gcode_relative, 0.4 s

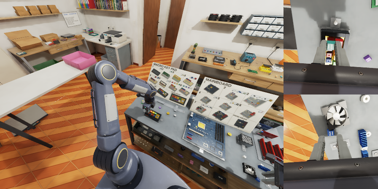R 387 -486 55, 1 0 -100, 97 -22 1, 24. L 451 218 57, 0 0 -100, 100 -1 0, 17. Base. Camera 43 40 695, 60 35 -71, 50 -86 0

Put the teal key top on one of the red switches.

T2 G91 G1 X-0.7 Y-1.2 Z-5.7 A0.0 B0.0 C0.0 S31.9
